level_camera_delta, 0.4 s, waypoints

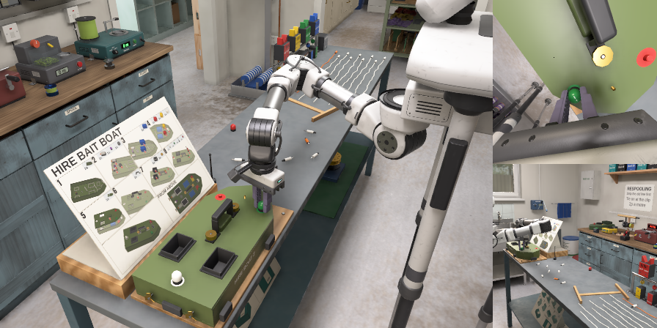R 30 697 864, 0 100 1, -74 0 67, 21. Base. Camera 790, -1 55 84, 100 2 0

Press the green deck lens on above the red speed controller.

R500500500500500500515 B500500500
